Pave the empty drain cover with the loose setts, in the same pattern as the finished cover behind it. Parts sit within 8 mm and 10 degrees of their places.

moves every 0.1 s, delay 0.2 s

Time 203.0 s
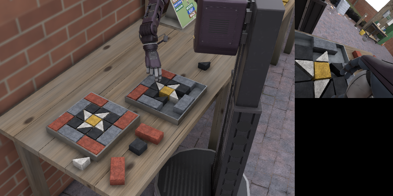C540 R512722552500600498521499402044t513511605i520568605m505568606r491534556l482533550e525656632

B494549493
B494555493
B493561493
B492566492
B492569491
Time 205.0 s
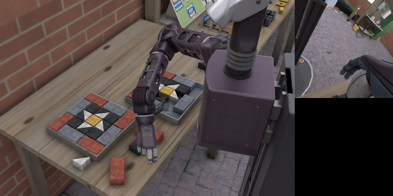C540 R504721440500600499511499401044t513511605i520568605m505568606r491534556l482533550e525656521

hold
hold
hold
hold
hold
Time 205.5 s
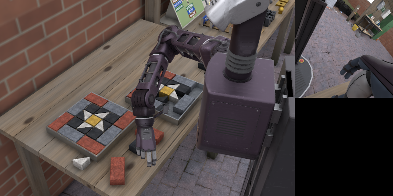C540 R504722439500600499511499401044t513511605i520568605m505568606r491534556l482533550e525656518

hold
hold
R495500500
R488500500
R478500501500499500500
R470500502
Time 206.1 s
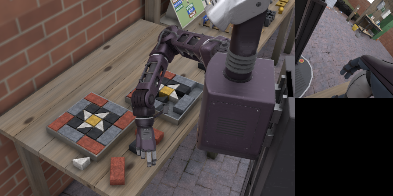C540 R503722439500600499511499401044t513511605i520568605m505568606r491534556l482533550e525656518

R462499504500499500500
R456499505501498500500
R451500505
R449500505
R449500505500499500500e476501479
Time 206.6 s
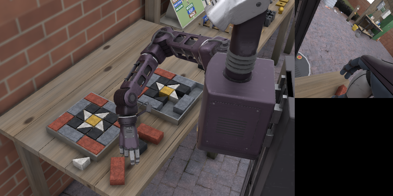C540 R488721441500600499513499401044t513511605i520568605m505568606r491534556l482533550e518655514

R449500506501498500500
R448500506501498501500
R449502505501498501500
R453508505
R458514505501499501500
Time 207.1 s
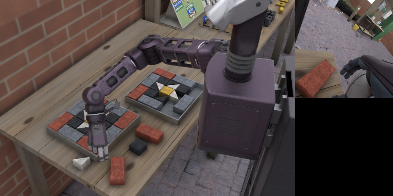C540 R461722444501600499516499401044t513511605i520568605m505568606r491534556l482533550e506657503

R470520503501499501500
R481522502
R492520501
R497514500501500500500
R500508499
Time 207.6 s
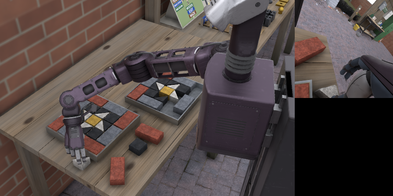C540 R443729447500600499518499402044t513511605i520568605m505568606r491534556l482533550e496662484

hold
hold
hold
hold
hold
R501499499
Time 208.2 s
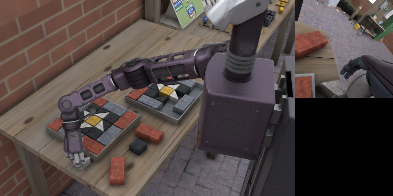C540 R442733447500600500518500402044t513511605i520568605m505568606r491534556l482533550e495664480

R500498499
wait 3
R502508499500499501500t500505500i500495500m500494500
R502516499
R502516499t500505500i500495500m500494500
R501509498t500505500i500495500m500494500
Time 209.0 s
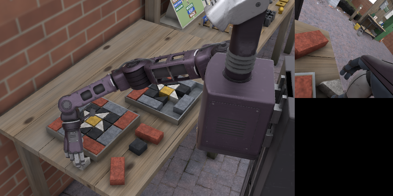C540 R442734447500600500519500402039t513513605i520565605m505565606r491534556l482533550e495665480

R501503499t500504500i500495500m500494500
Rt500505500i500495500m500494500
Rt500505500i500494500
R501500499t500500499i500497500m500500499
Rt500506498i499498499m500496498l500500499
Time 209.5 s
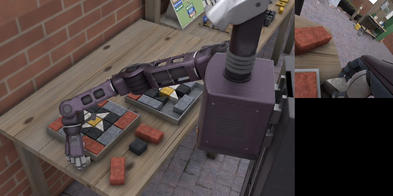C540 R442738447500600500519500402026t513519605i520558606m505557606r491534556l482533550e495667476

Rt501512497i499496498m500494497r500500497l500500498
Rl501500498
Ri499496499l501501498
Rm500495499r500500498l501501498
Rt500510498r500500498
Rr500500498l500500498
R500496499
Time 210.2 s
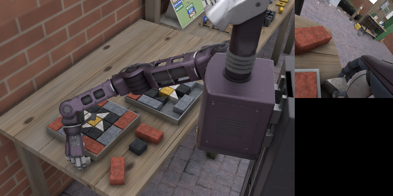C540 R442738447500600500519500402024t513520604i520557605m505556605r492534552l482534547e495667476

R500489499r500500498l500500498
R501480499e500487517
R501471499500501500500e500482522
R504470503500505500500i499495499r500501498l500501498
R508477508500511500500t501512498i499494499m500494498
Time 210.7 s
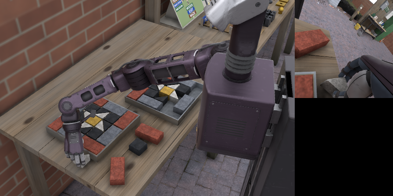C540 R442733447499600500519500402024t513520604i520557605m505556606r492534549l482534545e495665480

R513485515500517500500t501513497m500493497
R516491518500520500500t501514496r500501499
R517495520500521500500i499493498
R518497520499521500500t501513497
R518498520499521500500e526489532
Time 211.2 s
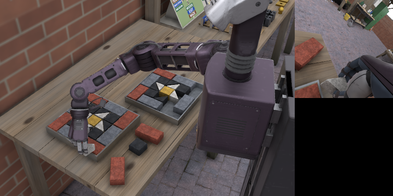C540 R447724453499600501495501400024t513520604i520557605m505556605r492535547l482535543e502659497

R518498521500520500500e525489528
R517498521500520499500e525490525
R518500521500520499500e527491523
R518500520500521500500
R518499521500521500500
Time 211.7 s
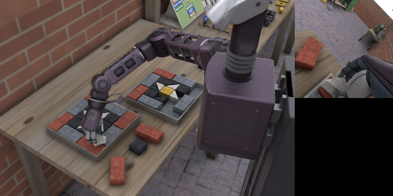C540 R456724464500600500460500408024t513520604i520557605m505556605r492536547l482535543e516654513

R518499520500521500500
R517499520500521500500
R517499520500521500500
R517499521500520499500
R518499521500521499500
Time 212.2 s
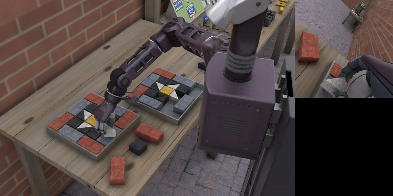C540 R465724475500600500430500429024t513520604i520557605m505556605r492536547l482535543e529649522

R518499521500521500500
R518500521500521500500
R517500521500521500500
R517500520500521500500
R517499520500520500500
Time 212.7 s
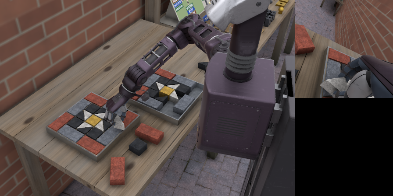C540 R475724487500600500408500462024t513520604i520557605m505556605r492536547l482535543e547649527

R517499521501521500500
R517499521501521500500t500514497
R517500520500521500500
R517500520500521500500
R517500521500520500500
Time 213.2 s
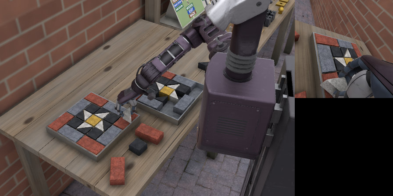C540 R483724497500600500400500493024t513520604i520557605m505556605r492536547l482535543e556649528

R517499521500521500500
R517499521500521500500
R517499520500521500500
R517500521500520499500
R517500520500520499500
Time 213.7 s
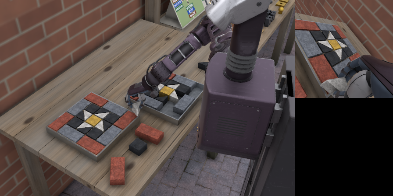C540 R491724508500600500404500529024t512520604i520557605m505556605r492536547l482535543e565646529

R517500521500521500500
R517499520501521500500
R516499521501521500500
R516499521500520500500
R517500521500520500500
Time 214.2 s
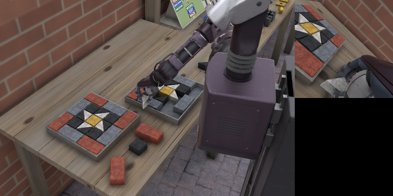C540 R500724518500600500421500561024t512520604i520557605m505556605r492536547l482535543e570643529

R517500521500521499500
R517500520500521499500
R517500520500521500500
R517501520501520500500
R515502519501519500500
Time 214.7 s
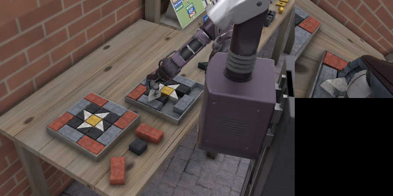C540 R509724529500600499447501585024t512520604i520557605m505556605r492536547l482535543e573640529

R513503516500516500500
R510504513500514500500
R507505509500511499500
R504505505500507499500
R502503502500504500500
